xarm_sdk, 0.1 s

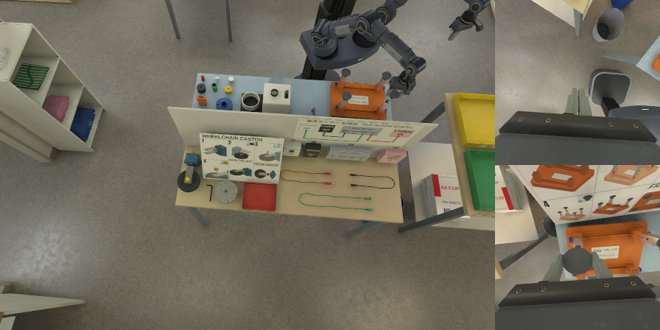R 581 -22 228, 0 0 -100, -42 -91 0, 52. L 368 447 257, 0 0 -100, 0 -100 0, 2. Base. Camera 1195 -1042 1570, -34 11 -93, 33 95 -1
right.set_servo_cartesian([581.0, -21.9, 227.7, -179.8, 0.0, -24.6])
right.set_gripper_position(404)
left.set_servo_cartesian([367.8, 446.5, 256.7, 180.0, -0.1, -0.2])
left.set_gripper_position(17)
base.move(0.0, 0.0, 0.0)

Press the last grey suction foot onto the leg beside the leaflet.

right.set_servo_cartesian([580.0, -21.6, 224.8, -179.8, -0.2, -24.8])
right.set_gripper_position(328)
left.set_servo_cartesian([368.0, 446.7, 256.6, 180.0, -0.1, -0.2])
left.set_gripper_position(47)
base.move(0.0, 0.1, 0.0)
